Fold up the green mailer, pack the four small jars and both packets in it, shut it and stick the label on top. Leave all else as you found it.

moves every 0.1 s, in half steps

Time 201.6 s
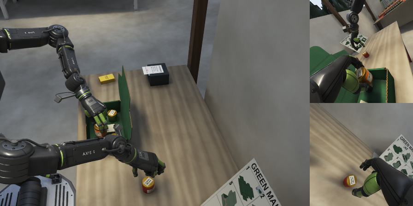C542 R491717401501600500598500519066t515508626i524589626m506590625r490540564l479539558e410637356 L438716457525593474435536567045t514485624i523425625m506424625r490457556l478458550e380658552

Rm500502500r500500501l500500501
R500518502r500500502 L498518502e501508496
R503554505m500501500 L498558502e497540487
R503572505498500502500 L498580500
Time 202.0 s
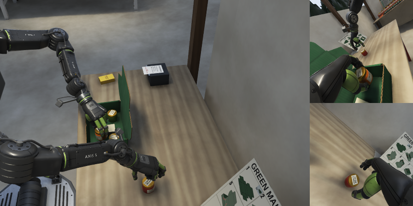C542 R492725401500600500598500519077t515501624i524593626m506593625r490540566l479539559e411640358 L438725457525593474435536567045t514485624i523425625m506424625r490457556l478458550e379662551

R501564504t500499500 L498574502
R497546503 L498554502
R496534501500500498500 L496538501
R496520501 L496522501
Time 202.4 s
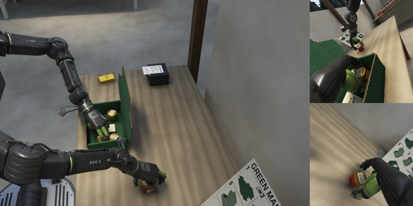C542 R492736402500600499598500519078t515500624i524593626m506593625r490540566l479539559e413647362 L438736457525593474435536567045t514485624i523425625m506424625r490457556l478458550e377672549

hold
L498500502
hold
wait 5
Rt500513500i500490500m500488500 Lt501489499i500504500m500506499
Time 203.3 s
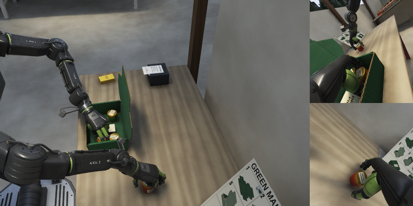C542 R492736402500600499598500519077t515500624i524593626m506593625r490540566l479539559e413648362 L438737457525593474435536567045t514485624i523425625m506424625r490457556l478458550e376674548

Lt501500500i500501500m500501500
Rt500512500i500490500m500488500 Lt500502500i500498500m500498500
Rt500511500i500490500m500488500 Lt500504500i500496500m500496500
Rt500510500i500489500m500489500 Lt500506500i500492500m500493500r500501502l500501501
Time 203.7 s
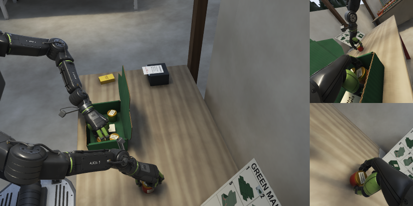C542 R492736402500600499598500519047t515516624i524578626m506577626r490540566l479539559e413648362 L438737457525593474435536567052t515488624i524422626m506421625r490457556l478458550e376674548

Rt500508500i500493500m500498500 Lt500504500i500493500m500493500r500503503l501502505
Rt501505499i500500499m500497498r500500499 Lt500502500m500496500r500502506l500501504
Rt501513497i499497498m500493497r500500497l500500497 Lt500499500m500499500r500501504l501502504
Rt502520496i499493499m499489497l501500497 Ll500501504
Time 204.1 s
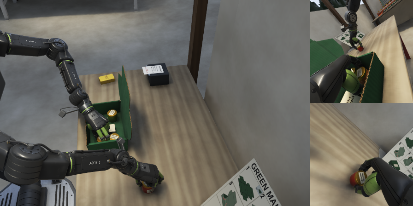C542 R492736402500600499598500519044t515517624i523576625m507577625r490540564l479539558e413648362 L438737457525593474435536567060t515491624i523417626m506416625r490460561l479461555e376674548

Rt501519496i499492499r500500497 Lr500500502l501501504
R497482503t501521496i499489499m500486497r500500497l501501498e502486502 L498484500r500500502l500499503
R498456502l501500498 L498458500r500500502l500500502
R491432504500496500500r500500497l500500498 L497430503i501498500r500500502l500500501
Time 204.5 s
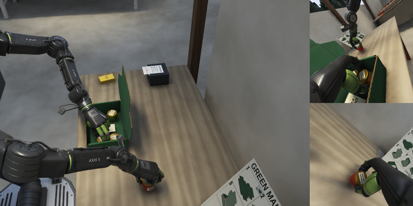C542 R492731402500600499598500519043t515517624i523575625m507575625r490540561l479540555e413645361 L438731457525593474435536566059t515490624i523417626m506416625r490460564l478461559e377671549

R475420511500486500500i499491498r500500497l500500498 L496412507500496502500r500500502
R459422522500476498500 L493414525501486504500i500499500r500500502e507434526
R440432534501470496500t501522495r500501497l500501498e477460464 L490430547502474509500
R425444545501468496500 L489450569502468511500i500501500
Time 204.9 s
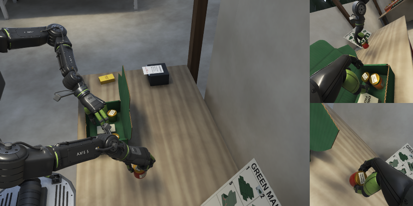C542 R482715407503600500593497537043t515517624i523575625m507575625r490540558l479540553e408636353 L437715464525594478425533557060t515490624i524415626m506416625r490460566l478461559e377658555

R417454556501470496500 L489464588501466513500i500501500
R415466562501472496500r499501499l500501499 L487480599503466513500
R416472568501474496500 L486488605504468511500
R421480573500478498500 L488494606502470509500e447476546
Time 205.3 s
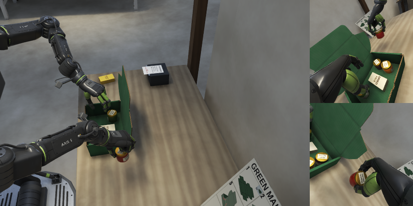C542 R465709421506600501583494555043t515517624i523575625m507575625r490541557l478541551e404633347 L434711486521597486410525536059t515490624i524416626m506416625r490460566l478461559e367654566

R430484581500480502500r500502499e517490524 L489500608502470511500
R437492587499484506500e531488546 L489504608502472511500
R442496590497486505500e537492557 L489506608502472509500
R445500595497486505500e538498561 L490508606502474509500
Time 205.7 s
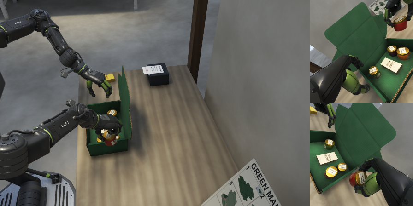C542 R451707441503600500576498565043t515517624i523575625m507575625r490543556l478541551e409631355 L432712510517598491403518516059t515490624i524416626m506416625r490460566l478461559e354649575

R449502595499488504500e538504570 L492510607502474509500
R453504596500490502500e537508575 L494512607502474509500
R455506597500492500500e534508581 L494514605502474509500
R457508595500492500500 L494514605502476509500
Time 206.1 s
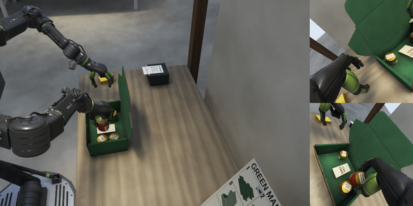C542 R441709462501600500571499570043t515517624i523575625m507575625r490543556l478541551e417633371 L431716534511599495401511497059t515490624i524416626m506416625r490460566l478461559e344647580

R459510596500490500500 L494514605502476509500
R459510598502490500500 L496512604502476509500
R459512596502490500500e513514593 L498514604502476509500
R462510590500492500500 L499516602502478509500
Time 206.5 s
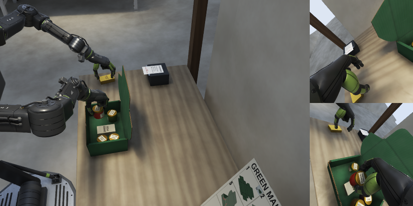C542 R433712484501600500566500576043t515517624i523575625m507575625r490543556l478541551e421636391 L430720558505600497402504479059t515490624i524416626m506416625r490460566l478461559e337646581

R466510581500492500500 L498516604504478509500e496494501
R476506556 L500514598505478507500e504496499
R489500524 L500512586503480507500e511494498
L498508559501486504500e511500498
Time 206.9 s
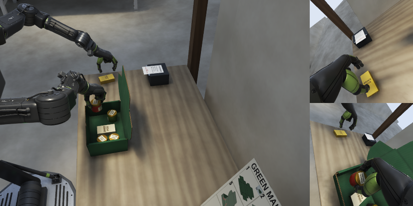C542 R429714495500600499564500577043t515517624i523575625m507575625r490543556l478541551e421638404 L429724579499600499406499465059t515490624i524416626m506416625r490460566l478461559e337645582

Rt500522495i500492499 L498498526
L497496503502498500500
hold
R498498498500498500500
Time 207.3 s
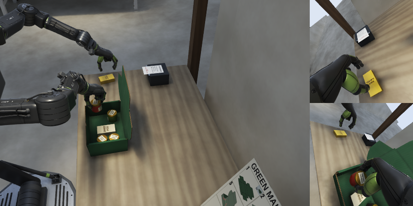C542 R429714494500600500563500577043t514517624i524575625m507576626r490543556l478541551e421638403 L429723580499600499407499463059t515490624i524416626m506416625r490460566l478461559e337645582

hold
hold
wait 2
R499498494 L499496496
L499496494
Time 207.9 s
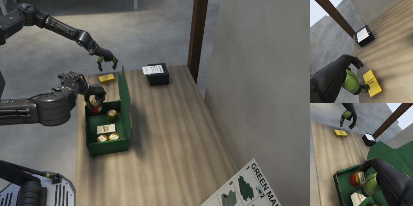C542 R429714494500600500563500578043t514517624i524575625m507576626r490543556l478541551e421638403 L429724580499600500407499463059t515490624i524416626m506416625r490460566l478461559e337645582

hold
hold
R498496498
R498498498 Lt500503500i500497500m500498500
R500526500 L489524502500496500500t500514500i500485500m500486500
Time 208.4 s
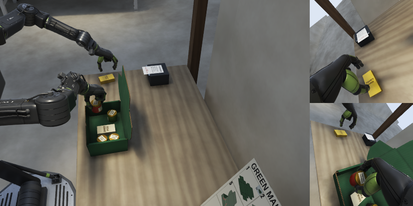C542 R429715494501600500563500578043t514517624i524575625m507576626r490543556l478541551e421639403 L429724580499600500407499463063t514492625i524414626m506415625r490460566l478461559e337645581

R501566504502502502500 L479558504500492500500t501519499i500482500m500478500
R501580506t502522495m499487496 L479572504500494500500t501518498
R500570502e494546517 L490562500i500493498
R498552498 L497546497i500496499
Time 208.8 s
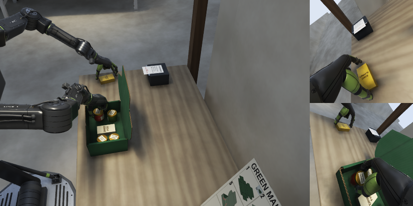C542 R430730495499600500564501577043t515517624i524575625m506575626r490543556l478541551e421649406 L426737581499600499408499460096t515511623i524397625m506394625r490460566l478461559e339650581

R497538497 L498534498
R498520498 L498518498
hold
hold
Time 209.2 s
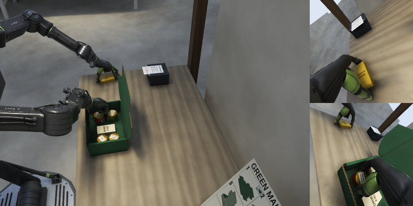C542 R430735495499600500564501577043t515517624i524575625m506575625r490543556l478541551e420654406 L426742581499600499408499460096t516512623i524396625m506394625r490460566l478461559e340653580

L498496498500498500500
hold
L498498498
R498498498t501516497i499494499m500491497 L498498498t499487502i500507501m500507500
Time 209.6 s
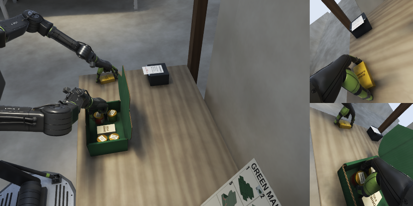C542 R430735495499600500564501577043t515517624i524575625m506575625r490543556l478541551e420654406 L426742581499600499409499459096t516512623i524396625m506394625r490460566l478461559e340653580

Rt500505500i500498500m500497500 Lt499483502i500512501m500512500
Rt500499500i500501500m500501500 Lt500485501i500510500m500512500
Rt500497500i500503500m500503500 Lt500501500i500494498m500511500
Rt500495500i500506500m500505500 Lt501493501i499496500m500501500r500500499l501500499
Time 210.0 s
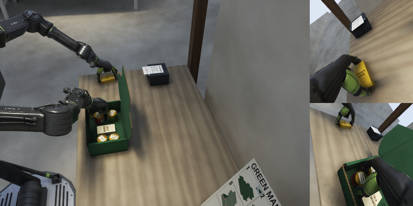C542 R430735495499600500564501577048t515515624i524577626m506578626r490543556l478541551e420654406 L426742581499600499409499459086t515504624i524400625m506406625r490460566l478461559e340653580

Rt500493500i500509500m500508500r500499502l500499504 Lt501483502i499502502m500504500r500500497l501500497
Rt500495500i499509500m500506500r500498506l500499503 Lt501474501i499510503m500506500
Rt500498500i499507500m500503500r500499504l501497504 Lt500479500m500510500r500500497l501500497
R498492500i499505499r500499506l501499504 L498490498i500512503m500512500r500500497l501500497
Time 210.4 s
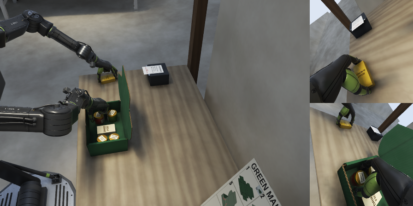C542 R430735495499600500564500577061t515509624i523586626m506584626r490541561l479539555e420654406 L426742581499600499409499459083t515499625i523399626m506404625r490460562l479461556e340653580

R498470500i500503499r500499505l501499504 L498468498m500511500
R498444498i501502499 L499442496500502500500t500478500r500500497l500500498
R498422489i501500500l500500502e507444487 L500420482502510500500i499509502r500500497l500500498e484464509
R499416477500498500500i501499500r500500501e507436477 L501414459502518500500
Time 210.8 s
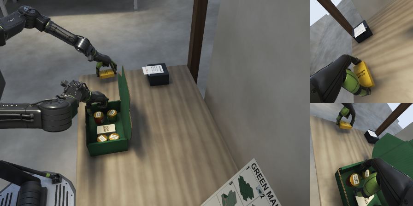C542 R430722494500600500563500577061t515509624i524587625m506584626r490540565l479539559e421646404 L427729578499600500407499464082t514500625i524401626m506405626r491460559l479461553e337648581

R501428447500496500500i500497501e505444446 L504426433500522500500
R503448417500494500500e501456420 L507442411500526500500t502477500r499499498l500499499e504484501
R505466401500494500500e494466405 L509456400500526500500
R504478396500494502500i500499500e486474401 L508466395500524500500
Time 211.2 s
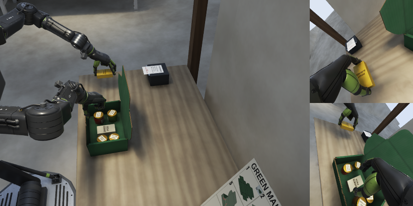C542 R431712476500600501560499580060t515509624i524585626m506584626r490540566l479539559e421636388 L428718559499600500402499482082t515500625i524401626m506405626r490459557l479460552e337643582

R503482398500494502500i500499500e479476406 L510472396500524500500r500498499l500499499
R503486398e473480408 L510480396500524500500
R504488396498496500500e465482407 L510484394500524500500
R503488398498494500500e458482409 L510484394500524500500
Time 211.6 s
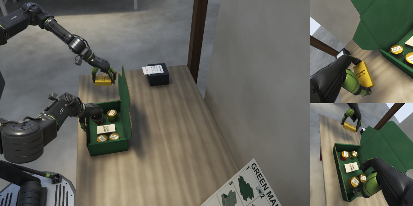C542 R432709454500600500557500582060t515509624i524584626m506584626r490540566l479539559e415632366 L431714536499600500400499500082t515500625i524401626m506405626r490458556l478459551e346642579

R502492406500496502500e456482419 L511490392500524500500
R502492425500498502500 L513494392500522500500
R501494459 L512500394500522500500
R499498487 L514504395500522502500
